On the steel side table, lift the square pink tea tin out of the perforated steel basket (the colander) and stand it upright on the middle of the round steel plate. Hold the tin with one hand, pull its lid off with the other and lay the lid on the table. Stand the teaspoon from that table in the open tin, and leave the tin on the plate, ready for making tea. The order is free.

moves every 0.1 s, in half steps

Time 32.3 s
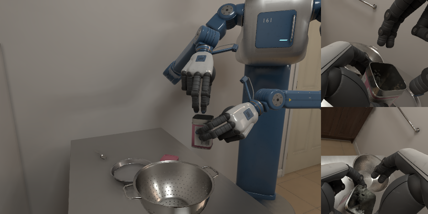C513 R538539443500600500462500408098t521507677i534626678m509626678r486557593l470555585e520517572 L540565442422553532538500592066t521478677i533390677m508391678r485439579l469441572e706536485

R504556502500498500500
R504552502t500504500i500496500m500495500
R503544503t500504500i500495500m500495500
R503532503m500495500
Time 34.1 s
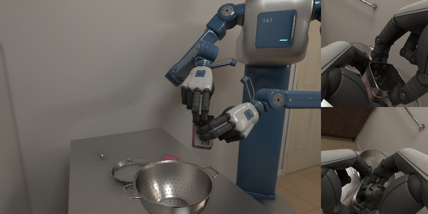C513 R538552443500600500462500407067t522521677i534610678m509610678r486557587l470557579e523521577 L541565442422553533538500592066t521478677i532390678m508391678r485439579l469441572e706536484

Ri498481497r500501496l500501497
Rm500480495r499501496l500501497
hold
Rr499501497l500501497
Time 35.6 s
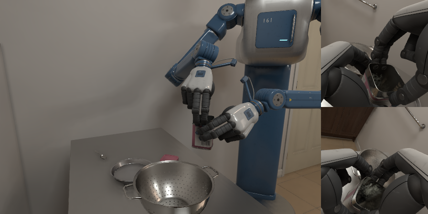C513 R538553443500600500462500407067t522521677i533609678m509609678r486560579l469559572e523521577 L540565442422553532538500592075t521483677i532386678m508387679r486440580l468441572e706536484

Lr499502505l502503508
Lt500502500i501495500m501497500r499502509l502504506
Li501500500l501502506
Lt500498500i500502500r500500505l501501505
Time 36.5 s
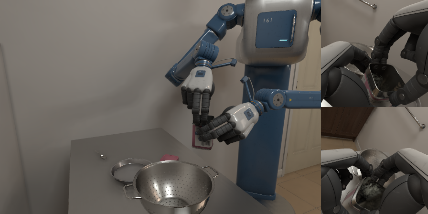C513 R538553443500600500462500407067t522521677i533609678m509609678r486560579l469559572e523521577 L541565442422553532538500592085t521487676i534380678m509381678r486442593l470445585e706536484

hold
hold
L505498504
hold
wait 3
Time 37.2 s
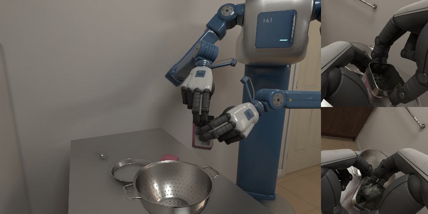C513 R538553443500600500462500407067t522521677i533609678m509609678r486560579l469559572e523521577 L541565442422553532538500592084t521486677i534380678m509381678r486443594l470445585e707536485

R472494509 L526494490t500504500i500497501m500497500
R438494520 L553492480t500507500i500494501m500493500
R409498527500504500500 L578488469i500494500
R403508526500506500500 L584482470
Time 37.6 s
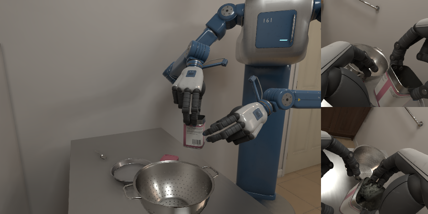C513 R528553446500600500462500408067t522521677i533609678m509609678r486560579l469559572e519518582 L549564439422553532538500593095t521492677i534375678m509375678r486443594l470445585e715535483

R398520522500510500500 L586478466e575474459
R397532519499514502500 L580476468e572468458
R400540516497516501500 L567478473
R399540516497518501500 L553482480
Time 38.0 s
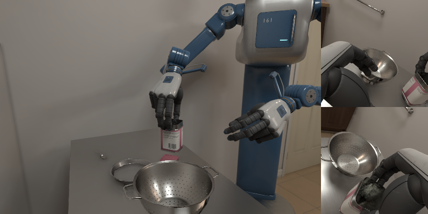C513 R509558449501600500456501410067t522521677i533609678m509609678r486560579l469559572e516515588 L564560433422553532538500593098t521493677i534374678m509374678r486443594l470445585e730531477

R400542516499516502500 L529488489
R400544516499516502500 L512492499
R407552517499514502500
R410556519498512504500
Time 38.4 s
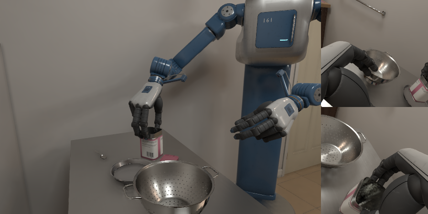C513 R488568452502600500446501416067t522521677i533609678m509609678r486560579l469559572e515514589 L568558431422553532538500592098t521493677i534374678m509374678r486443594l470445585e733530476

R417558518498510504500
R427556515498510504500
R449548512
R470538508500504504500
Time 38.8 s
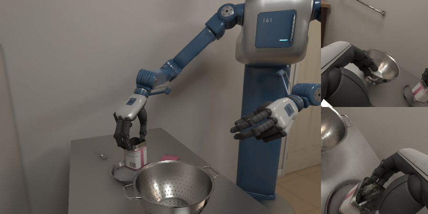C513 R470582455501600500440501420067t522521677i533609678m509609678r486560579l469559572e516515588 L568559431422553532538500592098t521493677i534374678m509374678r486443594l470445585e734530476

R489520504
R502506501499502502500 L504498502
hold
hold
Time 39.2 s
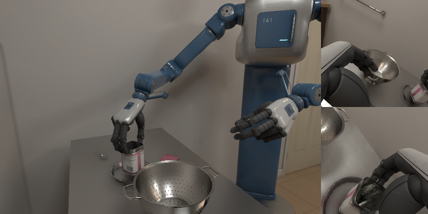C513 R468585455501600500439500420067t522521677i533609678m509609678r486560579l469559572e516515588 L568559431422553532538500592098t521493677i534374678m509374678r486443594l470445585e734529476

hold
hold
R502494501
R504492502
hold
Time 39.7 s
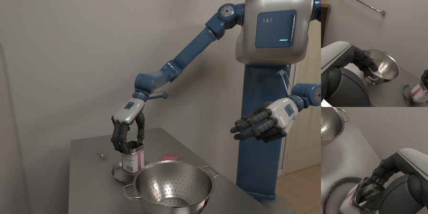C513 R468585455500600500439500421067t522521677i533609678m509609678r486560579l469559572e516515588 L568559431422553532538500592098t521493677i534374678m509374678r486443594l470445585e734529476

hold
hold
R502498501
R502502501
R501504503
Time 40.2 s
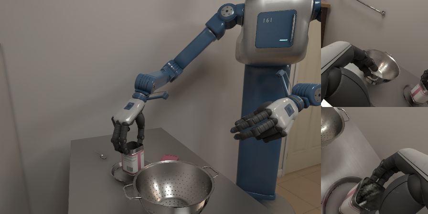C513 R468586455500600500439500421067t522521677i533609678m509609678r486560579l469559572e517516588 L568559431422553532538500592098t521493677i534374678m509374678r486443594l470445585e734529476

R501506503
R501506503
R502506501
R502504501e499498488
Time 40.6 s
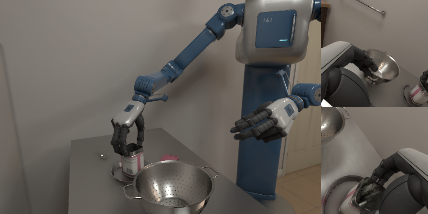C513 R467588456500600500439500421067t522521677i533609678m509609678r486560579l469559572e517516587 L568559431422553532538500592098t521493677i534374678m509374678r486443594l470445585e734529476

R504506502
R504506502
R503510503
R504496502
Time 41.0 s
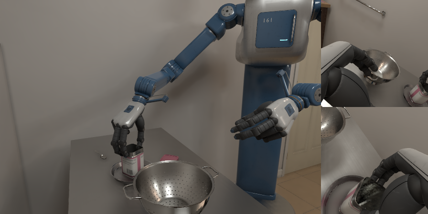C513 R467589455500600499439500420067t522521677i533609678m509609678r486560579l469559572e517516587 L569558431422553532538500592098t521493677i534374678m509374678r486443594l470445585e734529476

hold
hold
R501496503
hold
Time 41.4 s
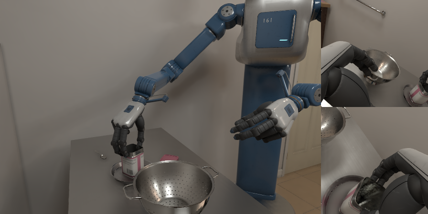C513 R467589455500600500439500421067t522521677i533609678m509609678r486560579l469559572e517516587 L568559431422553532538500592098t521493677i534374678m509374678r486443594l470445585e734530475

hold
Rt500520497i500491499m499490498
Rt500499500i500499500m500499500
Ri500501500m500501500
hold
Rt500501500i500501500m500501500
Rt500500499i500501500m500501500
Rt500496500i500505500m500505500r500500501l500500501
Rt500493500i500510500m500509500r500497504l500500504
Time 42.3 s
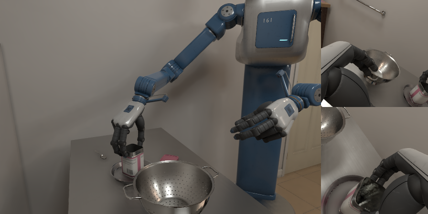C513 R467589456500600500439500421073t522518676i534612678m509612678r486560579l469559572e517516587 L568559431422553532538500592098t521493677i534374678m509374678r486443594l470445585e734530476

Rr500498509l501497507
Rt500497500i500504500r500499506l502495506
Rr500499504l501497506
Rt500501500r500500503l501499505
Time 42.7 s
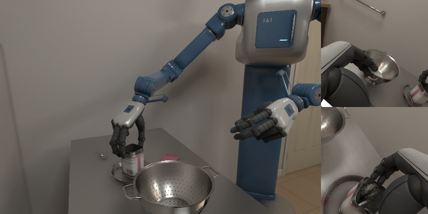C513 R467589456500600500439500421087t522512677i534620678m509620678r486558587l470555580e517516587 L568559431422553532538500592098t521493677i534374678m509374678r486443594l470445585e734530476

Rl500501504
Rr500500503l501500503
Rr500500503
Rr500500503
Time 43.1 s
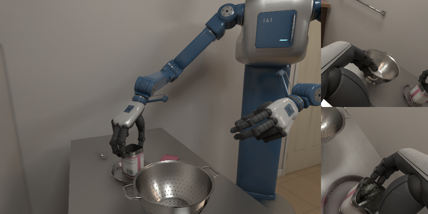C513 R467589456500600500439500421087t522513677i534620678m509620678r486557591l470555584e517516587 L568559431422553532538500592098t521493677i534374678m509374678r486443594l470445585e734530476

Rr500500503
R504480502t500497500i500503500m500503500
R504448502t500493500i500507500m500507500
R502424501
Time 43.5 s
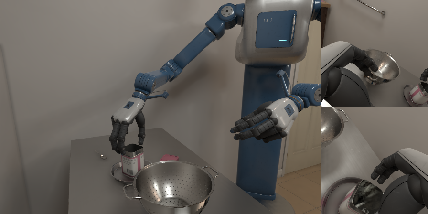C513 R467582455500600499439500421095t522508677i534625678m509625678r486557594l470555585e516515588 L568559431422553532538500592098t521493677i534374678m509374678r486443594l470445585e734530476

R504424502
R504444502
R502470501
hold
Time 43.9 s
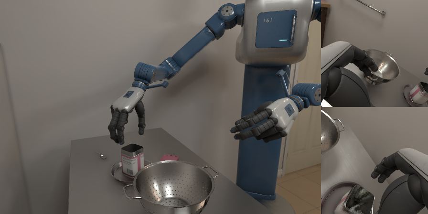C513 R467573456500600500439500421100t522506677i534627678m509627678r486557594l470555585e513512589 L569559431422553532538500592098t521493677i534374678m509374678r486443594l470445585e734529475

hold
hold
Ri500501500m500499500
Rt500495501i497507501m499482495
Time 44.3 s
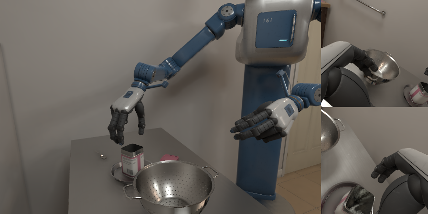C513 R467574456500600500439500421100t522506677i534628678m509626678r486557594l470555585e513512589 L568559431422553532538500592098t521493677i534374678m509374678r486443594l470445585e734530476

R504496502t500487500i493514500m498452474
Rt500482499i491516499m499442447
Rt500484498i491514497m501456441
Rm502481459
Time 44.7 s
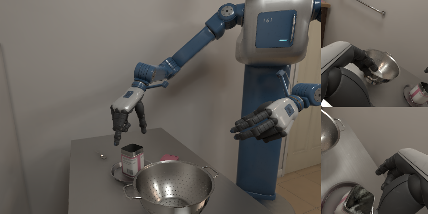C513 R467574456500600500439500421098t521486676i523647677m508564620r486557594l470555585e513512589 L568559431422553532538500592098t521493677i534374678m509374678r486443594l470445585e734530476

Ri497503499m501495483
Rm500499492
Rm500500494
hold
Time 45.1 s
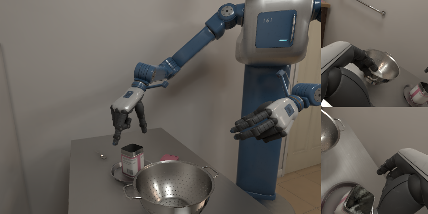C513 R467574456500600500439500421100t521484675i522648676m509561607r486557594l470555585e513512589 L568559431422553532538500592098t521493677i534374678m509374678r486443594l470445585e734530476

hold
hold
R485508519500502500500t500508502i500490502
R465518539500506500500t500511502i500487502
R446528557500508500500t500514501i500485501
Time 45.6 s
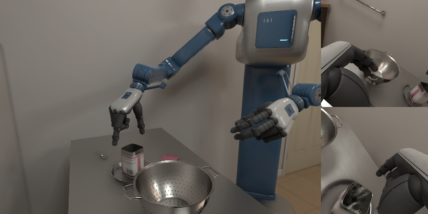C513 R464576459500600500438500422088t522491677i522639678m509561606r486557594l470555585e513511591 L569559431422553532538500592098t521493677i534374678m509374678r486443594l470445585e734530476

R440534565500510500500t500511500i500489500
R436536568499510502500t500509500i500490500
R436536568499510502500t500509500i500490500
R435534567499510502500t500510500i500489500
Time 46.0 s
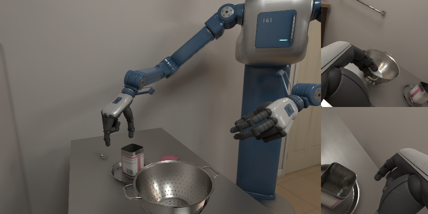C513 R450583472500600500433500426068t522504677i522625678m509561606r486557594l470555585e512510598 L568559431422553532538500592098t521493677i534374678m509374678r486443594l470445585e734530476

R435534567500510500500t500510500i500489500
R437536566502510501500t500510499i500489495
R436536568501510503500t500510500i500489489
R436534568499510502500t500509496i501490483e495492506
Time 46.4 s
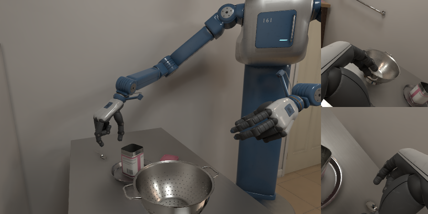C513 R437592485501600500428501431048t522516676i522609673m509561606r486557594l470555585e511509603 L568559431422553532538500592098t521493677i534374678m509374678r486443594l470445585e734529475

R436532568499510502500t500509491i502491483e495492502
R437534566501510503500t501510483i502491490e496496494
R440536565501510503500t500507485i501491496
R445544559501510503500t500503491i501490499
